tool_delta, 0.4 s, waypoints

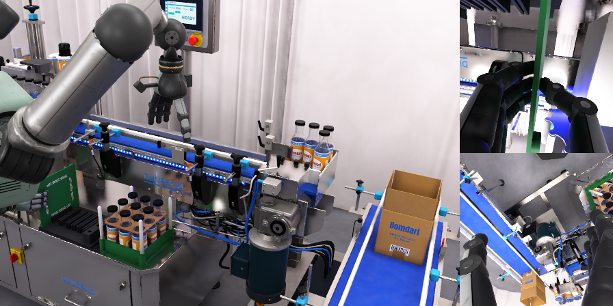R -135 417 1101, 0 100 0, -59 0 81, 126, tips 0 -75 145, 23 74 147, 0 74 147, -23 74 147. L -765 988 1702, 55 22 81, -83 3 55, 0, tips 0 11 144, 23 -7 146, 0 -6 146, -23 -6 146. Base. Camera 1146, 2 40 91, 100 -4 0

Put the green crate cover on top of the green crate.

R500500500500500500500 L465499491500500500501t500478488i500510495m500512495r500512495 B500500500
